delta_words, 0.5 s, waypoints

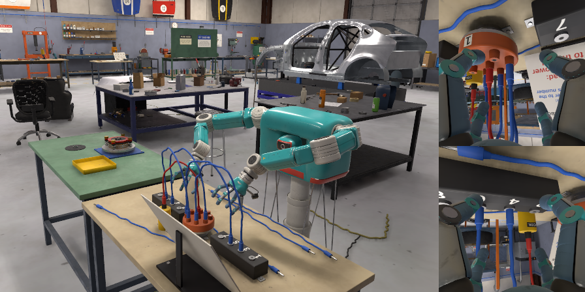R -157 683 1665, -37 72 -59, 27 -53 -81, 97, tips 0 -53 124, 51 0 124, 0 57 124, -57 0 124. L 30 650 1408, -63 75 -19, 69 43 -58, 94, tips 0 51 124, 50 0 124, 0 -56 124, -57 0 123. Base. Camera 803, 1 28 96, 100 -2 0

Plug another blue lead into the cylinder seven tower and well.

R right 13 up 7 away 19 tipaway 26 ccw 20 tipleft 2 open 24t500486499i516500499m500510500r489500500 L right 79 down 5 near 63 tipnear 9 cw 19 tipright 23 open 8t500506500i508500500m500498500r497500500 B500500500
